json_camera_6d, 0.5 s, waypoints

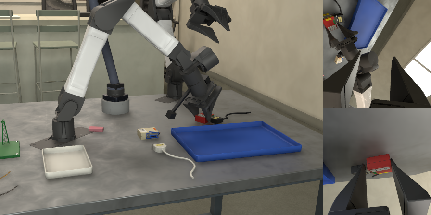R 136 33 1341, 41 62 67, -72 -22 65, 48. L 206 -249 1361, 23 82 -52, 48 -56 -68, 59. Camera 434, 3 -96 -29
{"right": {"position": [0.136, 0.033, 1.341], "rotation": [-0.551, 0.753, -0.359, -0.724, -0.219, 0.654], "gripper": 0.048}, "left": {"position": [0.206, -0.249, 1.361], "rotation": [0.846, 0.096, 0.525, 0.483, -0.558, -0.675], "gripper": 0.059}}

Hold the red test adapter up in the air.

{"right": {"position": [0.131, 0.037, 1.344], "rotation": [-0.571, 0.738, -0.359, -0.710, -0.225, 0.668], "gripper": 0.063}, "left": {"position": [0.206, -0.249, 1.361], "rotation": [0.846, 0.097, 0.525, 0.483, -0.558, -0.675], "gripper": 0.059}}
